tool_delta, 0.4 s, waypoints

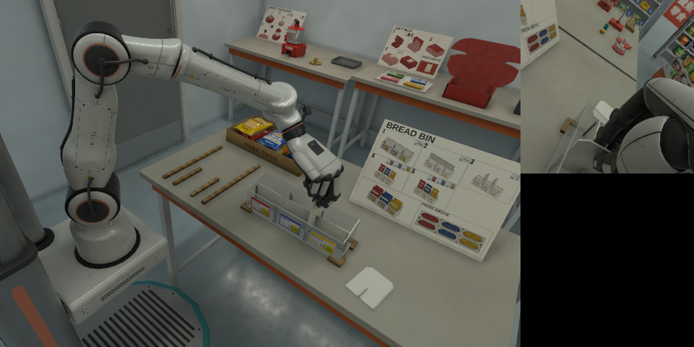R 209 580 699, 9 99 -5, 74 -10 -66, 0, tips 21 58 176, 34 75 179, 10 76 177, -15 61 79, -31 60 72. Base. Camera 723, 4 59 81, 100 -7 0

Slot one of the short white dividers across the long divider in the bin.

R499497533501501500500t506535485i496482493m498485492r500500500l501499500 B500500500
